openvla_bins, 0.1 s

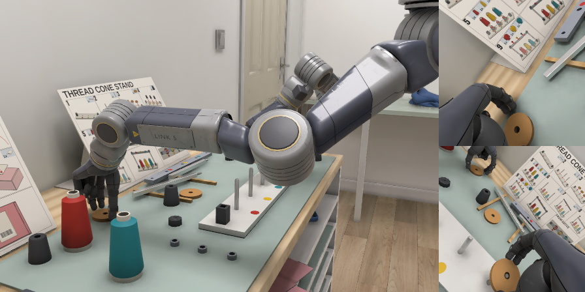R 103 23 1018, -1 97 25, -98 -6 19, 47, tips 15 12 125, 23 73 125, 6 73 125, -10 43 56, -22 42 51. L -244 133 877, -2 97 25, 63 21 -75, 59, tips 15 -10 124, 24 -84 126, 7 -84 125, -10 -40 66, -21 -39 59. Base. Camera 372, 0 -97 -25

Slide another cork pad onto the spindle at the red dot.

128 136 130 128 128 128 84 128 128 128 128 128 128 128 128 128 128 128 128 128 128 128 128 129 128 128 128 128 103 128 128 128 128 130 128 128 128 128 128 128 128 128 128 128 128 128 128
